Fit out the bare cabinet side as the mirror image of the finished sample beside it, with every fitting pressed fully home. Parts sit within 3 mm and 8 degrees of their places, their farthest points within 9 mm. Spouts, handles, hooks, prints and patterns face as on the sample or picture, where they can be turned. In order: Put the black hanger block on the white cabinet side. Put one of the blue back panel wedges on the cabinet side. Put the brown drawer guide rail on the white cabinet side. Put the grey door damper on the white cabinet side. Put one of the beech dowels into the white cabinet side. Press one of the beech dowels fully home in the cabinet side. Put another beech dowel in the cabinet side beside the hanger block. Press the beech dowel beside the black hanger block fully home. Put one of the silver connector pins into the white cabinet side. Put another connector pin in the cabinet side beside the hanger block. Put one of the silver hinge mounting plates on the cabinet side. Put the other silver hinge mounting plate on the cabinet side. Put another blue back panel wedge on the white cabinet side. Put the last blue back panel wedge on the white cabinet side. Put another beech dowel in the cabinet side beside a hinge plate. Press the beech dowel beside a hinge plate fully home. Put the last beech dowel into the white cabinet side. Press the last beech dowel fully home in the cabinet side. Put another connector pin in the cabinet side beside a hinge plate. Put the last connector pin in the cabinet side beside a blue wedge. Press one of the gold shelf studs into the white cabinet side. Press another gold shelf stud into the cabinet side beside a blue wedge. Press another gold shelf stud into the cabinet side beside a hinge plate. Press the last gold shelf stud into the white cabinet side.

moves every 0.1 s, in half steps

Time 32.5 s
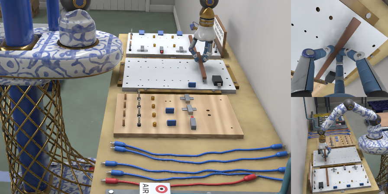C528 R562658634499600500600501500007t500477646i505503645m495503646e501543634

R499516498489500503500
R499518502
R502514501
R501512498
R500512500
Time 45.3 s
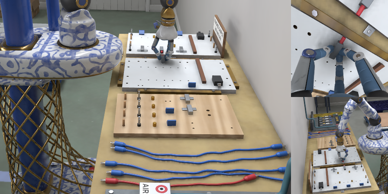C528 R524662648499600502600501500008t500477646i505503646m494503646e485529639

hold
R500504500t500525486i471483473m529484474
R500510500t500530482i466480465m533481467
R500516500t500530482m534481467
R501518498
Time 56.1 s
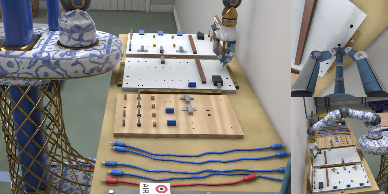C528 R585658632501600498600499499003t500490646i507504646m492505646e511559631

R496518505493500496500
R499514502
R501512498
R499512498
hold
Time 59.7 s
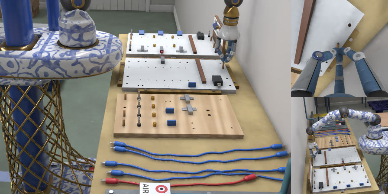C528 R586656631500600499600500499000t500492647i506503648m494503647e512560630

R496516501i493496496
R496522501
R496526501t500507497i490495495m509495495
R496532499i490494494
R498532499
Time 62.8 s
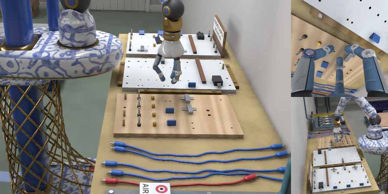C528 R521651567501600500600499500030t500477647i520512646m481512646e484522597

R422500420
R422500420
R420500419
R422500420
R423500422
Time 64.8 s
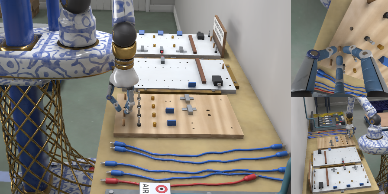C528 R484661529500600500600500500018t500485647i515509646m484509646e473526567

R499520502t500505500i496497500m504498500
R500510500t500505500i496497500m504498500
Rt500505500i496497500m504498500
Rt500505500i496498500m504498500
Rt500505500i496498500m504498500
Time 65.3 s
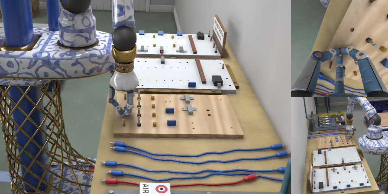C528 R484663530500600500600500500006t500492647i510506647m489507647e474528566

Rt500501500i499500500m500499500
Rt500504497i495497497m505497497
Rt500507495i490494494m509494494
Rt500510494i488493492m513493492
R500498500m512493493
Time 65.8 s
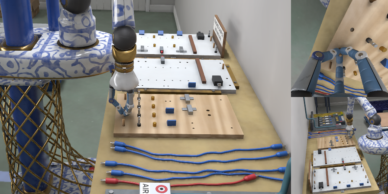C528 R484663530500600500600500500003t500493646i508505646m490506646e474528566

R500488500
R502474501
R506454506m512494493
R517442513
R542444534
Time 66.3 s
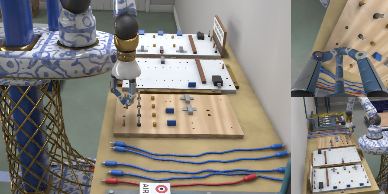C528 R487653531500600499600500500002t500493646i508504646m490505646e472523572

R565456553
R583474565e529490563
R589490571
R593498572
R593500572
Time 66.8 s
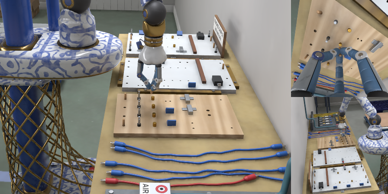C528 R509648549500600499600500500002t500493646i508504646m490505646e478520587

R593500572
R593500572
R591500572
R591500572
R593500572
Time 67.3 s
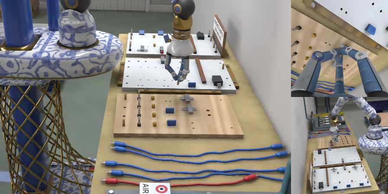C528 R533648568500600499600500500002t500493646i508504646m490505646e488525599

R593500572
R593502572
R591500572
R591500572
R591500572500500500500
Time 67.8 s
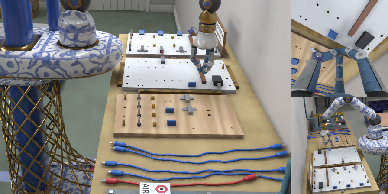C528 R558648587499600499600501500002t500493646i508504646m490505646e498533609

R593502572
R591502572
R586502568
R579506562
R565518549
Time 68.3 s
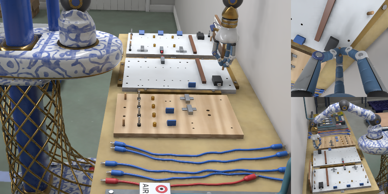C528 R580650604499600499600501500002t500493646i508504646m490505646e508548617

R548530535
R526534518e517540512
R508528507
R500516500
Rt500508496i489495494m513495493
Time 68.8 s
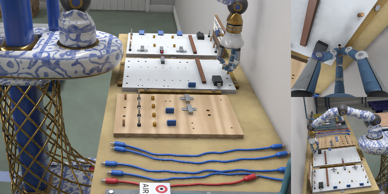C528 R585656608499600499600501500002t500493646i508504646m490505646e513557619

hold
hold
R498512501497498489500
R493522502493498481500
R493520502494500484500
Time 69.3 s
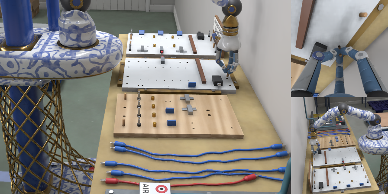C528 R584659608506600498600494501002t500493646i508505646m490506646e511554621

R496514499
R501512498
R500512500
hold
hold
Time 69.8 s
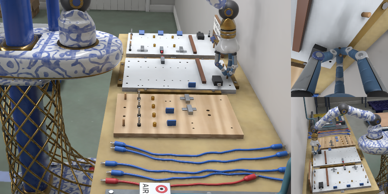C528 R584661608510599496600490500002t500494646i508505646m490506646e511554621

R500504500
hold
Rt500505497i491496495m510495495
Rt500502499i497499498m503498498
Rt500499500i501500500m499500500
Rt500499500i501501500m499501500
Rt500498500i501501500m499501500
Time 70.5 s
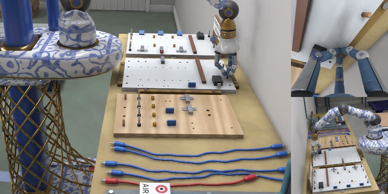C528 R584662608510599496600490500006t500492646i510506646m489507646e511554621

Rt500498500i502501500m498501500
Rt500496500i503502500m497502500
hold
Rt500495500m499501500
Rm501499500
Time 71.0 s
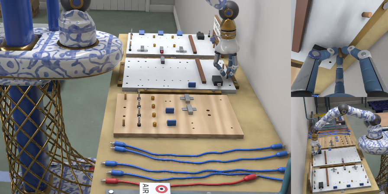C528 R584662608509599496600491500014t500487646i513508646m486509646e511554621

R500496500m501499500
R502488501501500504500
R504476499503500509500
R511470497506500514500
R516472494507500512500
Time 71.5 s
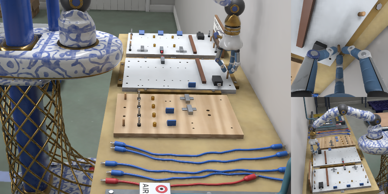C528 R586657608502600499600498500014t500485646i513508646m487508646e512556620

R512482495504500507500
hold
hold
hold
Rt500502500i498499500m501499500
Rt500504500i496498500m503498500
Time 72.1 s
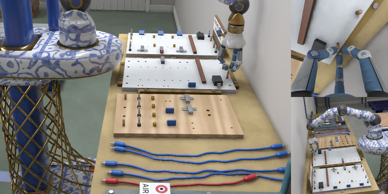C528 R586656607500600500600500500013t500486646i512507646m487507646e513558618

hold
Rt500504500i496498500m504498500
Rt500504500i496497500m504498500
Ri496497500m504498500
Rt500504500i496497500m504498500
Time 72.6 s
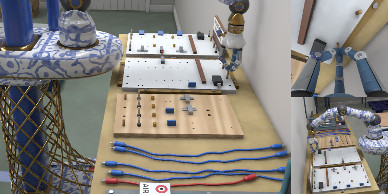C528 R586656607500600500600500500001t500491646i507504647m492505647e513558618

Rt500504500i496498500m504498500
Rt500501500i498499499m502499499
R502502501t500504498i494496496m506497497
R501506502t500505498i493496496m506496497
R498514501
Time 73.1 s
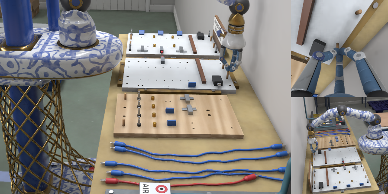C528 R587657608500600500600500500000t500493647i506504647m493504647e514558618

R494518500t500504498
R494524498t500506497i490494495m509495495
R494530498
R496532499t500511494i483489489m516490489
R496534499t500515491i477485482m522486483
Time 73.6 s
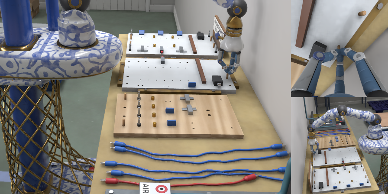C528 R585659608501600500600499500000t500497644i506505648m494505647e514559618

Rt500513492i477485482m522486483
R500532500i478485482
Rt500508495i482487486m517488487
Rt500504499i487490491m512491492
R501528498t500502500i490492493m509492494
R502512499t500497502i495494496m504495496
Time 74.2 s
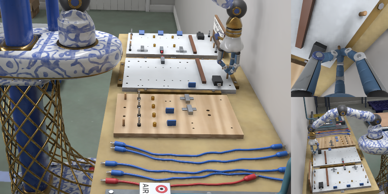C528 R585659608501600500600499500000t500497643i506506647m494506647e514559618

R504496499t500487504i506501499m494501499
R504482499t500481503i513505499m487505499
R497468497t500483503i513506500m487506501
R479460487t500491501m491505501
R457464476t500497500
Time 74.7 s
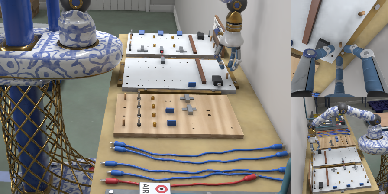C528 R583653606501600500600499500028t500477647i519511647m481511647e512555618

R430476462i502501500
R408490451m499501500
R398498444
R396500443
R396500443e458448479
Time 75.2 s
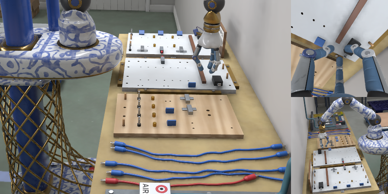C528 R561651594501600501600499500030t500477646i520511647m480512647e501536613

R396500443
R398502444
R398502444
R398500444
R398500444
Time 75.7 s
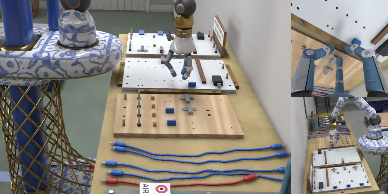C528 R532651578501600500600499500030t500477646i520511647m480512647e489525604

R396500443
R398500444
R400500445
R406500446
R416502454
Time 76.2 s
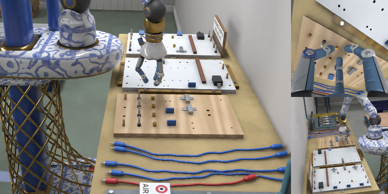C528 R506651564501600500600499500030t500477646i520511647m480512647e478518594

R430504462
R452512473
R471518485
R488514492
R494506498
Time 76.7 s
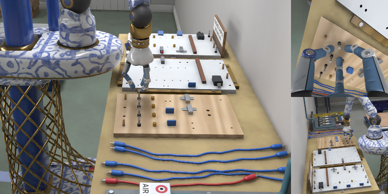C528 R496654559500600500600500500030t500477646i520511647m480512647e475518588

hold
hold
R502512501t500503500i498499500m503498500
R502524501t500505500i496498500m505497500
R502532501i496498500
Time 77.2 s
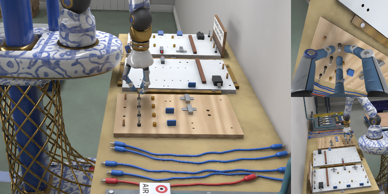C528 R496658559500600500600500500024t500481647i518510647m483510647e477520586

R499534502t500505500i496498500m505497500
R499528502t500505500i496497500m505497500
R500518500t500505500i496497500m505497500
R500510500499500498500t500505500i495497500m505497500
Rt500505500i495498500m505497500
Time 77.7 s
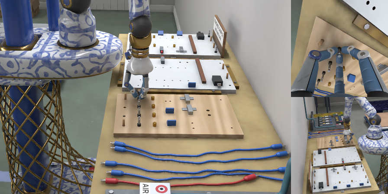C528 R496663559501600500600499500009t500488647i512506647m490506647e480523581

Rt500505500i495498500m505497500
Rt500505500i495497500m505497500
Rt500501500i499499499m502499499
Rt500504497i494496496m507496495
Rt500508495i489494493m512493492
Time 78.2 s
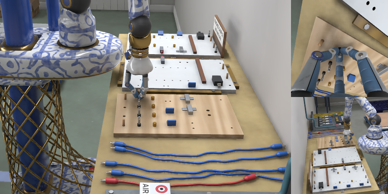C528 R496663559501600500600499500003t500491647i509505647m493504647e480523581

Rt500511494i486492491m514492491
R500496500
R500486500
R500474500
R505456506
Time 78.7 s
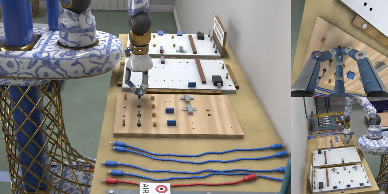C528 R496659559501600500600499500001t500491646i509505646m493504646e478522583

R514444515
R537446536
R558456557e497484570
R574472573e513496567
R580488581e525506556
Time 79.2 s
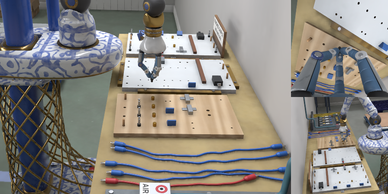C528 R510648573501600499600499500001t500491646i509505646m493504646e475516599

R580498581e530514547
R582500581e530518545
R582500581500500500500
R581500583
R580500581
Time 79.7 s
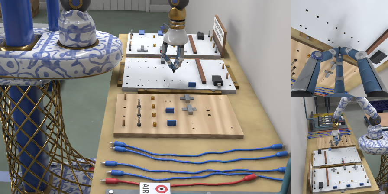C528 R531648594500600499600500500001t500492646i509505646m493504646e483521612

R580500581
R582500581
R582500581
R582500581
R582500581
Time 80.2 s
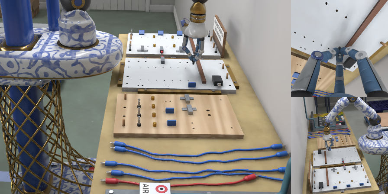C528 R552648615500600499600500500001t500492646i509505646m493504646e492529624

R582500581
R582500579
R582500579
R581500579
R577502576
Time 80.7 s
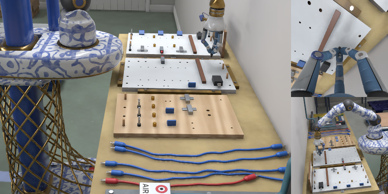C528 R574648636500600499600500500001t500492646i509505646m493504646e502544633

R571506570
R556518557
R540530539
R521534519
R509528505
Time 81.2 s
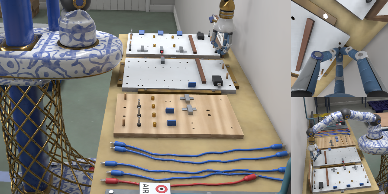C528 R585654647500600499600500500001t500492646i509505646m493504646e510561637

R502514501
hold
hold
hold
R499512498501500498500
R497524497
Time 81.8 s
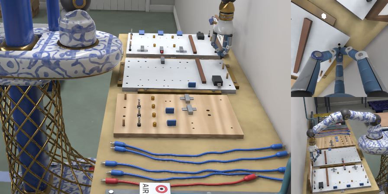C528 R585656647501600500600499500001t500492646i509505646m493504646e510562637

R497524497501500498500
R499516498
R500512500
R500512500
R500512500
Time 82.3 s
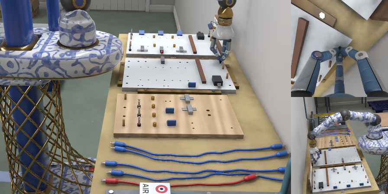C528 R585661647502600500600498500001t500492646i508505646m493504646e511563637

R500512500
hold
hold
hold
R498508499
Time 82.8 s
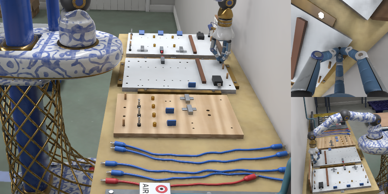C528 R585662647502600500600498500001t500492646i508505646m493504646e511564637

R498510499
R500516500
R500524500t500510494m512492492
R498530499
R498530499t500510495m513493492
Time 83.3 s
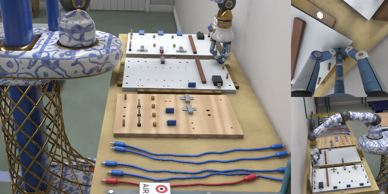C528 R585663647503600500600497500001t500491646i508504645m494503646e511565637

R498530499
R498530499
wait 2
R498514499t500505498i493496497m507496497
R498500499t500499500i499500500m501500500
R498496499i501500500m499500500
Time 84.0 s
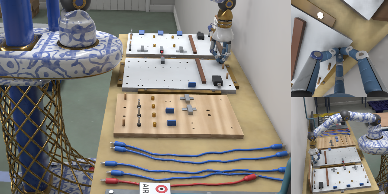C528 R585663647502600500600498500003t500490646i509505646m493504646e511564637

R498496499t500498499i501500499m499500499
R500484500t500498500i501501499m499500499
R499468498t500497500i502501499m498501499
R489450488t500492501i508504500m491505500e484462504
R477444474t500490501i510506501m489507501
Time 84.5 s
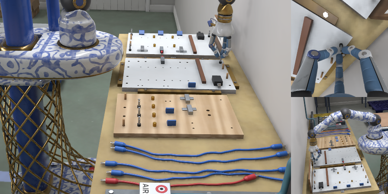C528 R583656645502600500600498500015t500484646i515508645m488507645e509560637

R457456449t500491500i509506501
R437474426t500495500i504503501
R426488413
R424496412m499501500
R424500412
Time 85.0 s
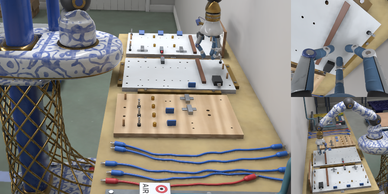C528 R566651626503600500600497500030t500477646i521512646m481511646e500541630

R423500410
R423500410
R424500412499500504500
R424500412
R424500412
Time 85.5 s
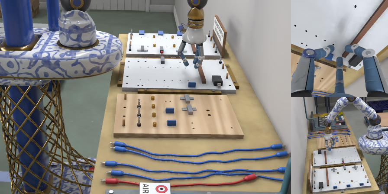C528 R546651603502600500600498500030t500477646i521512646m480512646e493529618

R425498410
R425498410
R424500412
R424500412
R424500412
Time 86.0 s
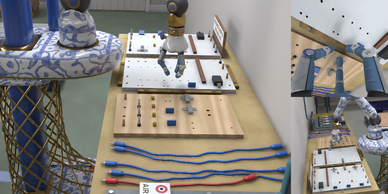C528 R528651582502600500600498500030t500477646i521512646m480512646e485522605

R425500410
R424500412
R424500412499502502500
R427500415
R431500418499500502500
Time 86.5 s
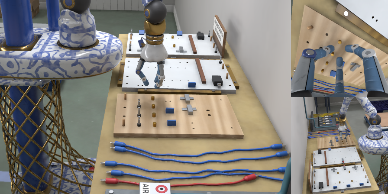C528 R507651557501600500600499499030t500477646i521512646m480512646e478519591

R439500427e486502462
R447504440
R465512458
R478518475
R490512486i499500500
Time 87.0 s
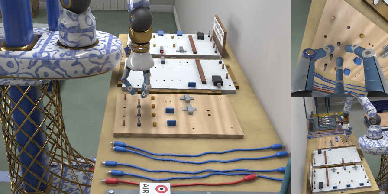C528 R496653545500600500600500500030t500477646i521512646m480512646e475521582

hold
R500500500
hold
R502502501t500502500i498499500m502499500
R502512501t500505500i496497500m504498500
R502526501
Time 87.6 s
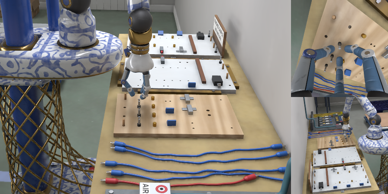C528 R496655544500600500600500500026t500479646i518511646m482511646e476521581

R502536501t500505500i496497500m504497500
R500536500502500501500t500505500i496498500m504497500
R500530500t500505500i496498500m504497500
R500520500t500505500i496498500m504498500
R500510500t500505500i496497500m504498500
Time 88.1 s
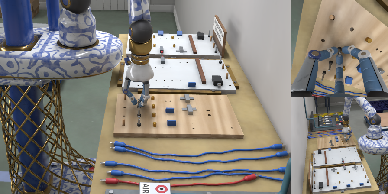C528 R496663545500600501600500500012t500487646i513508647m487507647e480526575

Rt500505500i496497500m504498500
R500500500t500505500i496497500m504497500
Rt500505500i495498500m504497500
Rt500501500i499500500m501499500
Rt500504497i494497496m506497496
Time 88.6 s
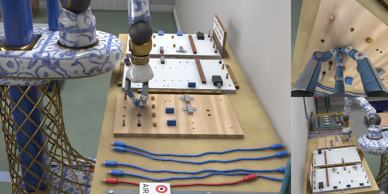C528 R496663544500600501600500500004t500492647i509505648m491505648e480526575

Rt500508495i489493493m511494493
Rt500511493i486492490m514492490
R500498500t500510494i486492491m513493491
R500488500m513493492
R501474502t500509495i487493492
